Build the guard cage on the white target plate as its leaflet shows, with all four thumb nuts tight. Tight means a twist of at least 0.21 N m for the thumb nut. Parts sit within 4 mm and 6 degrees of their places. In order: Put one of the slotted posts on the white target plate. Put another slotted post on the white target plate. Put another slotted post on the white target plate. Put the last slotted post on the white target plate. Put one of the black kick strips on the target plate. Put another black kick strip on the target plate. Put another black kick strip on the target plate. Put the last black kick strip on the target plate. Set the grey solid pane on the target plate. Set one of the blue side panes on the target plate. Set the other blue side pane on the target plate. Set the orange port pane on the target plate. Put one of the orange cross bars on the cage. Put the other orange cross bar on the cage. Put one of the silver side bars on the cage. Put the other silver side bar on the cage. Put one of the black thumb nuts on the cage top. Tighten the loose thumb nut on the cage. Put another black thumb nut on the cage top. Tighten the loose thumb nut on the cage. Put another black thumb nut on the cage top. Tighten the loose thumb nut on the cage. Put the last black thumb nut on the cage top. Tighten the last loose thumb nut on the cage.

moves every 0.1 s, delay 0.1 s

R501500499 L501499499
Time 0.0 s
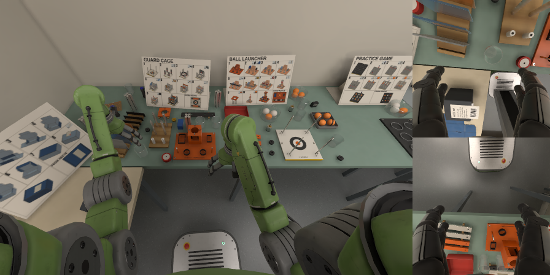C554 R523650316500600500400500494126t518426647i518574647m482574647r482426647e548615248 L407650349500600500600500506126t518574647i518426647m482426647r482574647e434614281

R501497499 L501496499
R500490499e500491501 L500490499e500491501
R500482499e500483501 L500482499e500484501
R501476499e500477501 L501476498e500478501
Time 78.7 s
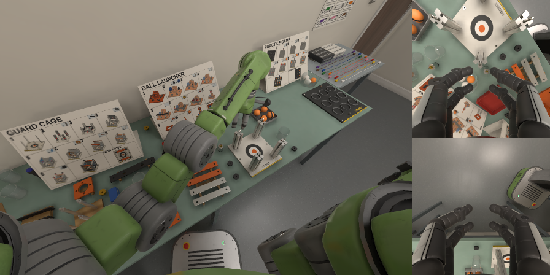C554 R650637288500600500415500448029t519477646i518523647m482523647r482477647e582599259 L534629360500600501475501403029t518523646i518478646m482477646r482523646e490579296

L434501490499494500500
L432502491499494501500
L432502493499493501500
L432502494499493501500
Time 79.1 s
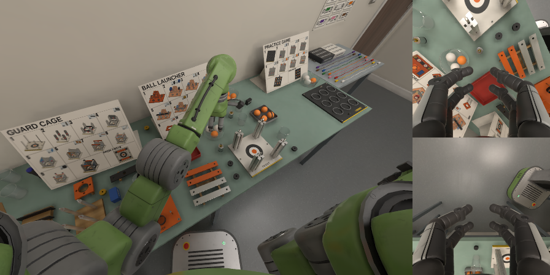C554 R650636288500600500415500448029t519477646i518523647m482523647r482477647e583599259 L508630356500600502484502401029t518523646i518478646m482477646r482523646e475586288

L431502495499494501500
L431502495499494501500
L431501495499494501500
L431501495499495501500
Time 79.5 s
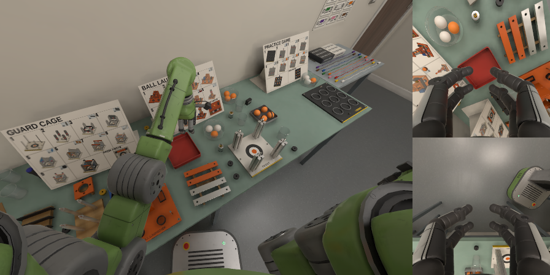C554 R650637288500600500415500448029t519477646i518523647m482523647r482477647e583599259 L479631354500600502494502400029t518523646i518478646m482477646r482523646e460588281

L431501495499495500500
L431502495499495500500
L431502493500495501500
L431501490500496501500
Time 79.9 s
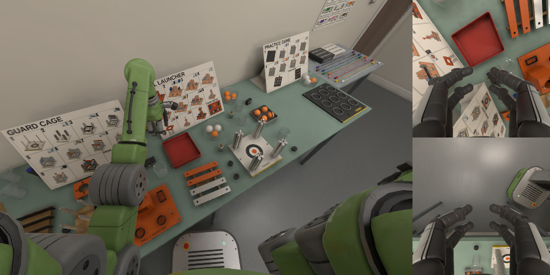C554 R650637288500600500415500448029t519477646i518523647m482523647r482477647e583599259 L450631353501600501501501400029t518523646i518478646m482477646r482523646e450592279

L433500487500496501500
L434501484500496501500
L434502481500496501500
L435502477500496501500
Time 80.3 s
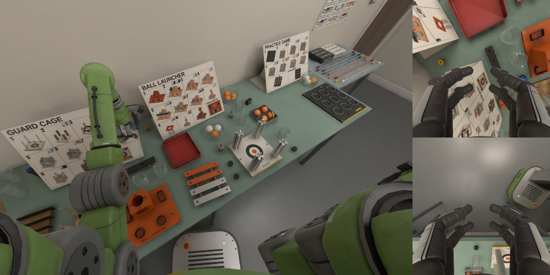C554 R650637288500600500415500448029t519477646i518523647m482523647r482477647e583599259 L420632348500600501507501400029t518523646i518478646m482477646r482523646e439594277

L438503473500496501500
L440505469499496501500
L441506465499495501500
L443506462500495500500
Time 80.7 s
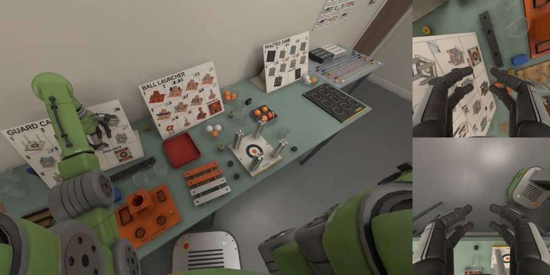C554 R650637288500600500415500448029t519477646i518523647m482523647r482477647e583599259 L393634337500600500513500401029t518523646i518478646m482477646r482523646e430595273

L446508459500496500500
L448508457500496501500
L450508455500495501500
L452508453500495501500
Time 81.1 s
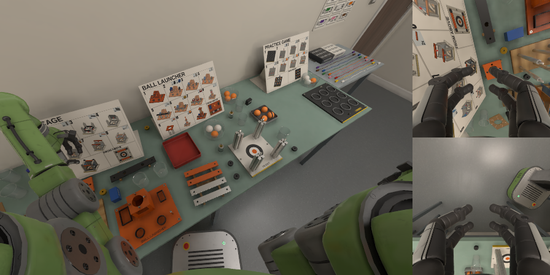C554 R650637288500600500415500448029t519477646i518523647m482523647r482477647e584599259 L369637320501600500520500402029t518523646i518478646m482477646r482523646e421597267

L453509452500494501500
L453509452499494501500
L453510452499494501500
L453511453500494501500
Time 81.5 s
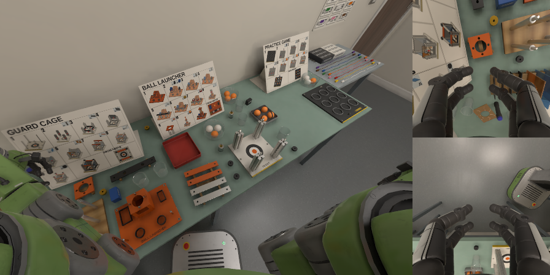C554 R650637288500600500415500448029t519477646i518523647m482523647r482477647e584599259 L349641299501600500528500404029t518523646i518478646m482477646r482523646e411600261

L455514456500494501500
L459517461499494501500
L470518472499495502500
L483516484500497502500
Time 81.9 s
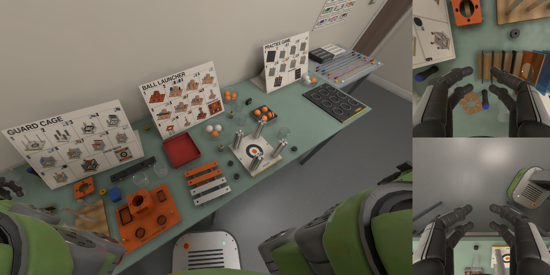C554 R650636288500600500415500448029t519477646i518523647m482523647r482477647e584599259 L329647281502600500537499407029t518523646i518478646m482477646r482523646e399601256

L493510494
hold
L501499500
hold
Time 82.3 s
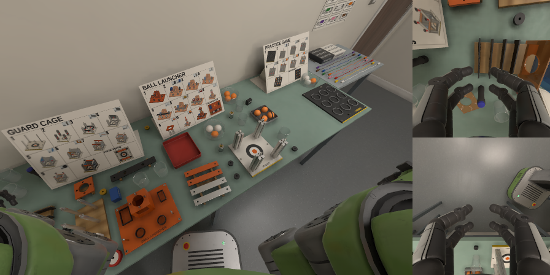C554 R650636288500600500415500448029t519477646i518523647m482523647r482477647e584599259 L325652277501600500539500408029t518523646i518478646m482477646r482523646e397604255

hold
hold
L501500500
L502500500
hold
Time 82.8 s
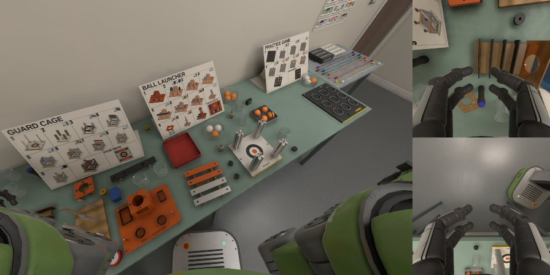C554 R650636288500600500415500448029t519477646i518523647m482523647r482477647e584599259 L325652277500600500539500408029t518523646i518478646m482477646r482523646e397604255

hold
L501499499
hold
L499501500t500496500i500503500m500504500r500497500
L493506502t500495500i500504500m500505500r500496500
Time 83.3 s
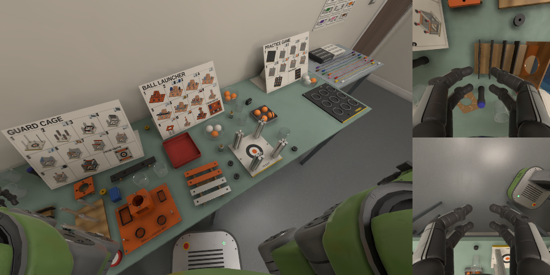C554 R650636288500600500415500448029t519477646i518523647m482523647r482477647e584599259 L325652277500600500539500408029t518523646i518478646m482477646r482523646e397604255

L489514503500501500500t500495500
L491526502t500497500i500504500m500503500r500496500
L495535500t500498499m500503499
L499539499t500500501i500499500m500501500r500501500
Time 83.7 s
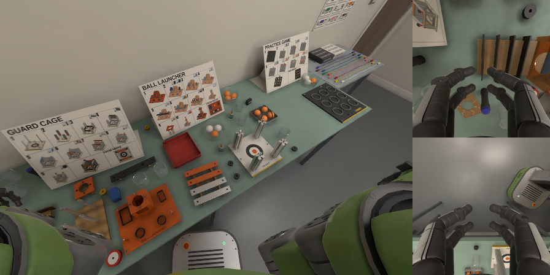C554 R650636288500600500415500448029t519477646i518523647m482523647r482477647e584599259 L322661278501600500538499408019t518517646i518482646m482482646r482518646e394606256

L501535499t500499500i500501500m500502500r500499500
L501526499t500495499i500507498m500507498r500493498
L501515499t500500499i500501501m500500501r500498501
L501506499t500501501i500500501m500498501r500500501
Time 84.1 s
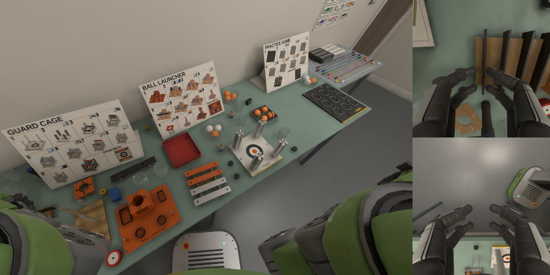C554 R650636288500600500415500448029t519477646i518523647m482523647r482477647e584599259 L321674278501600500538500408012t518514646i518486645m482487645r482515645e394611256

Lt500503501
Li500499500
hold
Lt500495500i500504500m500505500r500496500
L501500498i500505500r500495500
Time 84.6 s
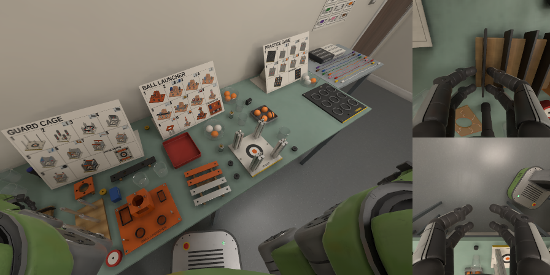C554 R650636288500600500415500448029t519477646i518523647m482523647r482477647e584599259 L321675278500600500538500408017t518517647i518484647m482483647r482516647e395612255

Lt500495500i500505500m500506500r500494500
L501499497t500495500i500505500m500506500r500494500
Lt500495500i500505500m500506500r500494500
Lt500495500i500505500m500506500r500494500
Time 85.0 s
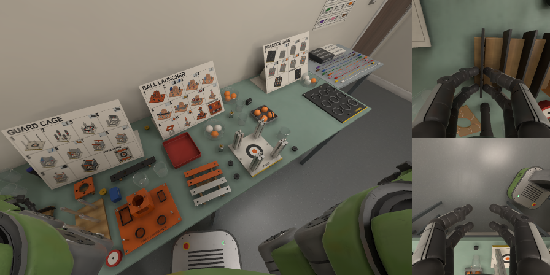C554 R650636288500600500415500448029t519477646i518523647m482523647r482477647e584599259 L322675278500600500538500408006t518511647i518489647m482489647r482511647e395613255

Lt500499500i500506500m500501500r500499500
Lt500492496i500511495m500512494r500489494
L500497499t500483491i500523487m500525486r500476486
L500490499t500475485i500532477m500534477r500466477
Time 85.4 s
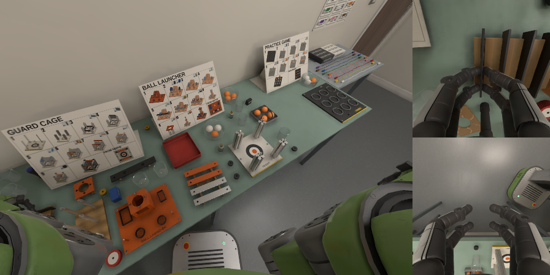C554 R650636288500600500415500448029t519477646i518523647m482523647r482477647e584599259 L322675278500600500538500408000t518508647i518493647m482492647r482508647e395613255

L500479500i500532478
L500463500
L500449500
L501444500
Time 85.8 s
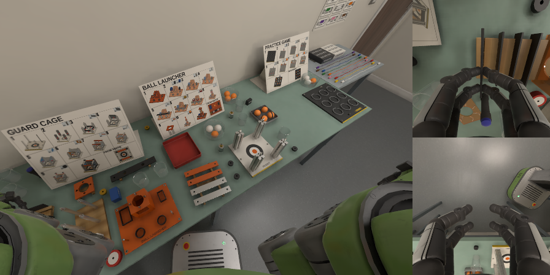C554 R650636288500600500415500448029t519477646i518523647m482523647r482477647e584599259 L321663278500600500538500408000t518507646i518493646m482493646r482507646e395609255

L501449500
L500463500
L499477500
L500490500
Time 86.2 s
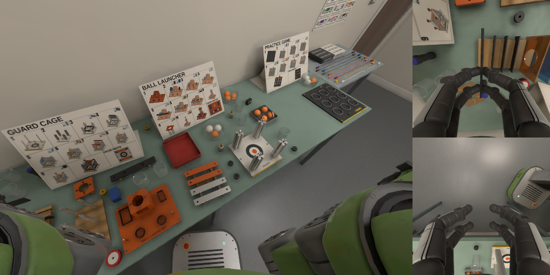C554 R650637288500600500415500448029t519477646i518523647m482523647r482477647e584599259 L321645278499600500538500408000t518507646i518493646m482493646r482507646e394598256

hold
hold
hold
B500497500
B499489500
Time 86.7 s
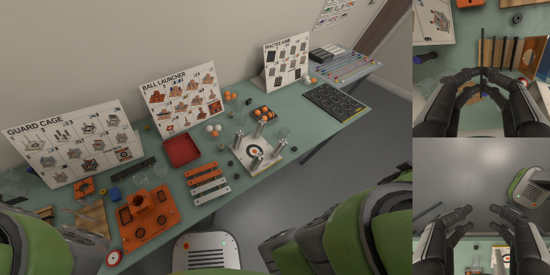C554 R650636288500600500415500448029t519477646i518523647m482523647r482477647e584599259 L321643278500600500538500408000t518507646i518493646m482493646r482507646e393596256

B497478500
B496468500
L506494498 B496459500
B495451500
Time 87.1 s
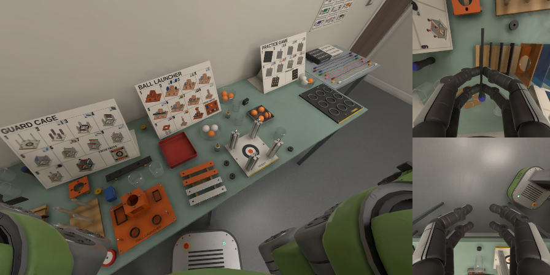C554 R652636288501600500415500448029t519477646i518523647m482523647r482477647e589599259 L323644278501600500538500408000t518507646i518493646m482493646r482507646e398596256

B494445499
B494441499
B494438500
B493437500
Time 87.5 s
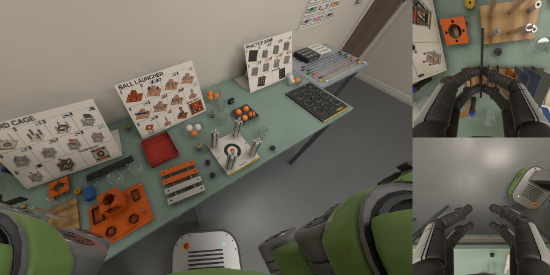C554 R651637288500600500415500448029t519477646i518523647m482523647r482477647e584599259 L321643278500600500538500408000t518507646i518493646m482493646r482507646e393596256

B493437500
B493439500
L501499499 B494443500
B495449499
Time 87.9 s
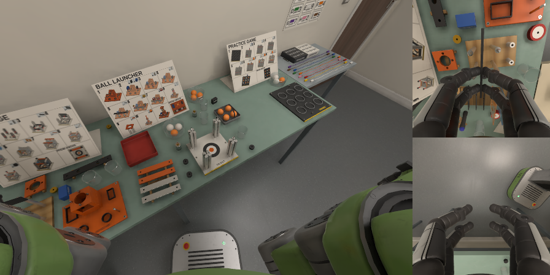C554 R650637288500600500415500448029t519477646i518523647m482523647r482477647e583599259 L321643278500600500538500408000t518507646i518493646m482493646r482507646e393596256

B496456500
B496465500
B497474500
B498484500
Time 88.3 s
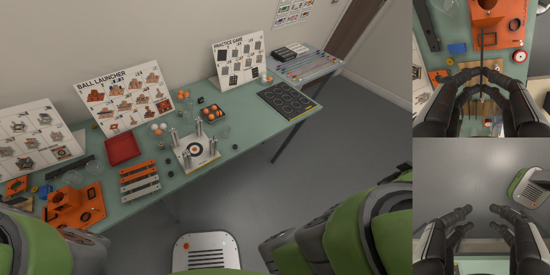C554 R650637288499600500415500448029t519477646i518523647m482523647r482477647e582599259 L321642278500600500538500408000t518507646i518493646m482493646r482507646e391596256

hold
hold
hold
hold
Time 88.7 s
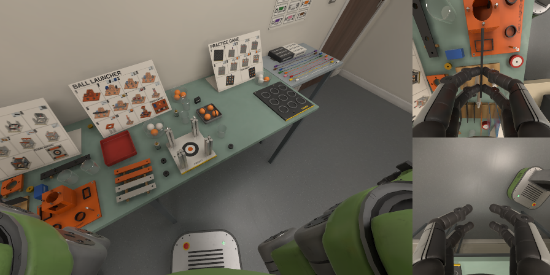C554 R650637288500600500415500448029t519477646i518523647m482523647r482477647e583599259 L321643278500600500539500408000t518507646i518493646m482493646r482507646e392596256

hold
hold
L509496505500502500500
L516495513500505500500
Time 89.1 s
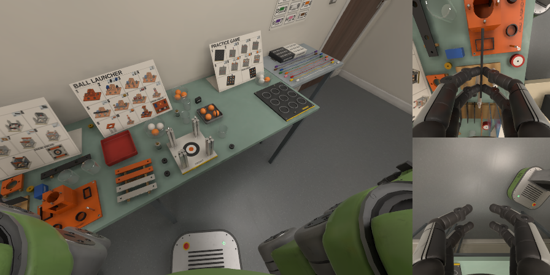C554 R650636288500600500415500448029t519477646i518523647m482523647r482477647e584599259 L321643278500600500538500408000t518507646i518493646m482493646r482507646e393596256

L527493527500510500500
L538493538500514500500
L545493545500515500500
L548493547500515499500
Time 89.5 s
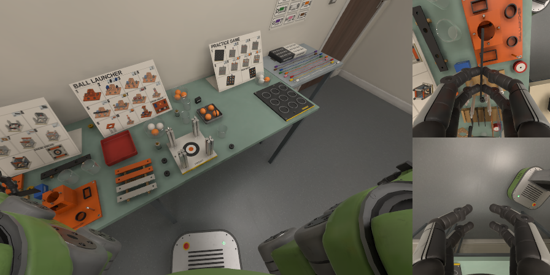C554 R650636288500600500415500448029t519477646i518523647m482523647r482477647e584599259 L333641289499600500525500403000t518507646i518493646m482493646r482507646e402597260

L548493548500515499500
L548495548501515499500
L547496547500514499500
L548496547500514499500e518498518
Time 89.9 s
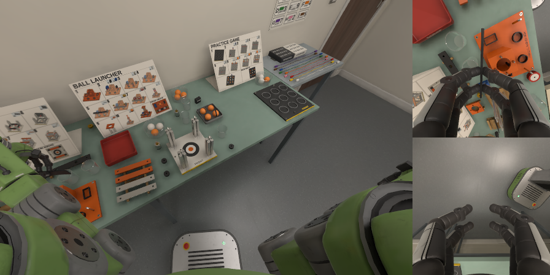C554 R650637288500600500415500448029t519477646i518523647m482523647r482477647e583599259 L353638310499600500503500400000t518507646i518493646m482493646r482507646e413597266

L550495547500513499500e518498518
L551495545501513499500i500532478m500532480r500468480e518497518
L553495541501512499500e519496516
L555496538501512499500e520497516
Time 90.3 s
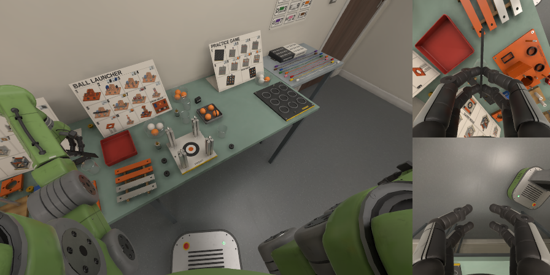C554 R650636288500600500415500448029t519477646i518523647m482523647r482477647e584599259 L372636328499600499486499401000t518507646i518493646m482493646r482507646e422596273

L557495534500512499500
L559495531500512499500
L561495527501512499500
L562495524501512499500
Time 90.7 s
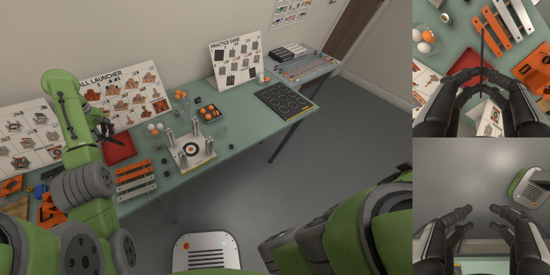C554 R650637288500600500415500448029t519477646i518523647m482523647r482477647e583599259 L399635346499600499466499406000t518507646i518493646m482493646r482507646e431594279

L564496520500512499500
L564495518500512499500e524497509
L564495515501513499500e524499510
L565495514501513499500e524497510
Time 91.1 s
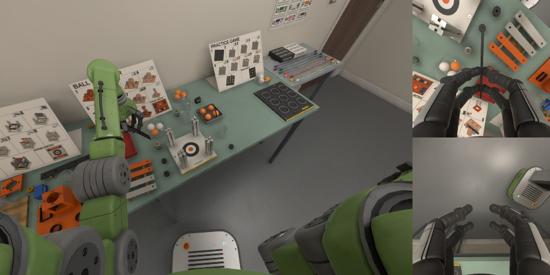C554 R650637288500600500415500448029t519477646i518523647m482523647r482477647e583599259 L427633356499600500449499414000t518507646i518493646m482493646r482507646e441592283

L565496513500514499500e525496512
L565497513500515499500
L565499513500515499500
L565499513501515499500
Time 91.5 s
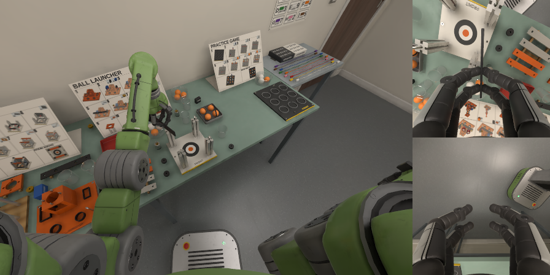C554 R650637288500600500415500448029t519477646i518523647m482523647r482477647e583599259 L456631362499600500432499427000t518507646i518493646m482493646r482507646e453590288

L562500514501515499500
L557501513501515499500
L542501510501512499500
L525501506501507499500e513500509
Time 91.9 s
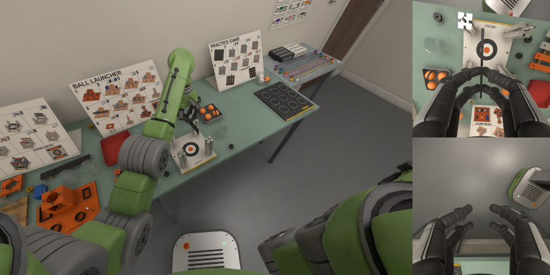C554 R650637288500600500415500448029t519477646i518523647m482523647r482477647e583599259 L484632368499600500417499444000t518507646i518493646m482493646r482507646e465587296

L510500502501503499500e506503506
hold
L499499499
hold
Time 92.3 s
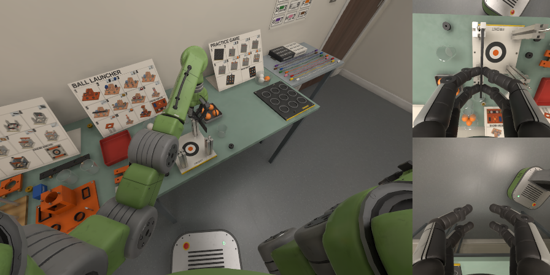C554 R650636288500600500415500448029t519477646i518523647m482523647r482477647e583598259 L491631370500600500414500450000t518507646i518493646m482493646r482507646e468587298

L499500499
L496501498500500499500
L494504497500500498500
L495511497
